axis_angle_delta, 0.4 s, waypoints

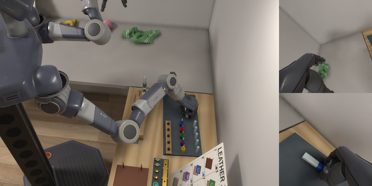R 653 -233 23, -4 -7 -100, 88 -48 0, 10, tips 15 29 124, 16 64 125, 6 44 75, -10 40 66, -21 39 59. L 477 263 382, 0 0 -100, -100 0 0, 96, tips 15 12 123, 21 -106 124, 4 -106 125, -13 -107 122, -28 -104 102. Base. Camera 97 -908 1041, 28 63 -72, 91 -40 0

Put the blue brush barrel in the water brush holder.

right position: 0.0 0.0 -0.1; rotation: 0.70 -0.26 -0.66 0.5; gripper: 0.4; thumb: 0.0 0.4 0.0; index: 0.0 -0.4 0.0; middle: 0.0 0.0 0.0; ring: 0.0 0.0 -0.2; little: 0.0 0.0 0.0
left position: 0.0 0.0 0.0; rotation: 0.51 0.86 0.01 0.2
base: 0.0 0.0 0.0
